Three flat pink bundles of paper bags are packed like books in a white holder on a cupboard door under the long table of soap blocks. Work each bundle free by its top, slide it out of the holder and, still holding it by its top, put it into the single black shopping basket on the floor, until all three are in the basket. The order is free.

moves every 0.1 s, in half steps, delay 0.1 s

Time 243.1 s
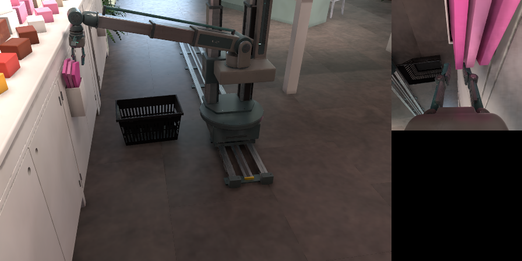C533 R351662663490599499402490483026e379612673

R516498491
R511496480
R509494460
R510490441
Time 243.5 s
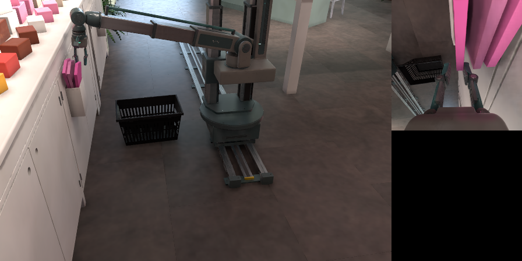C533 R353662661490599499402490483026e381611670

R510482420
R510478407
R511480409
R509486422
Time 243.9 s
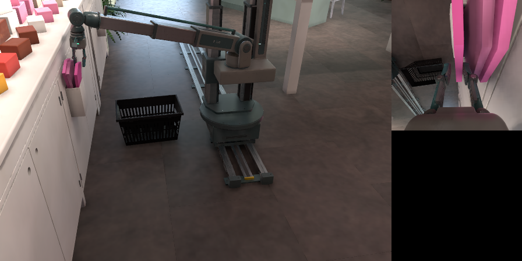C533 R355659648490599499402490483026e382609657

R506492448
hold
hold
hold
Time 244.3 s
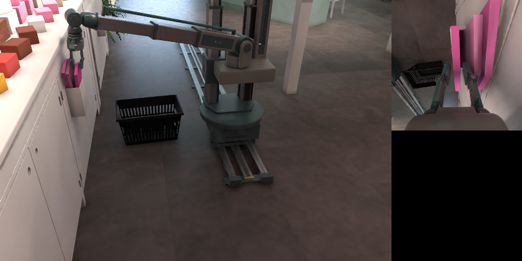C533 R356657639490599499402490483026e382608651

hold
R500502492499500498500
R500504485501500496483
R499504484
hold
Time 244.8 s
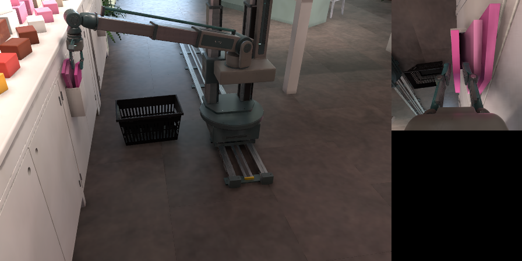C533 R356658637492600499402492483020e381608649

hold
hold
hold
R500498500
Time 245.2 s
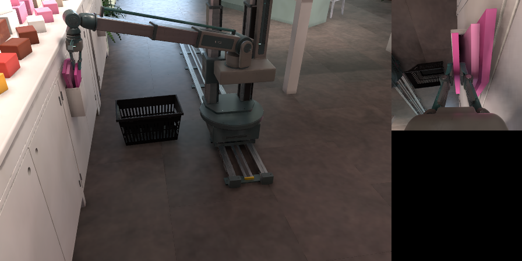C533 R355658637492600499402492483012e381608649

R502482501500500500497
R504458501
R507426502
R509400502
R509378502
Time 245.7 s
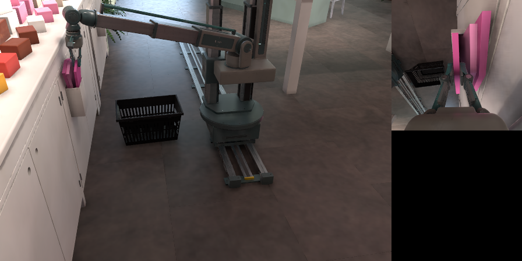C533 R356650637492600499402492483011e382599649

R511368501
R511366501
R511374501
R509392502
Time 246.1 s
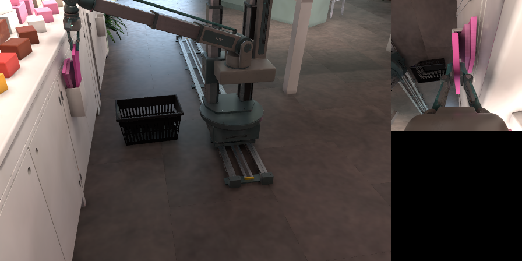C533 R358628637492600499402492483011e383578649

R507416502
R504450501
hold
R500494500
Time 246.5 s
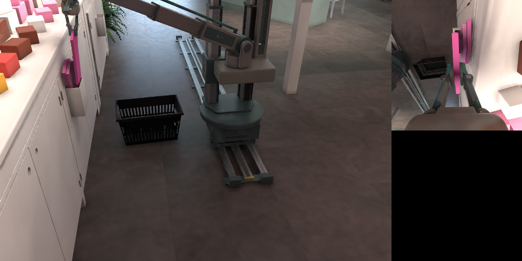C533 R359615637492600499402492483011e384568649

hold
hold
R518502505
R539504512500502500500
R564514525500506500500
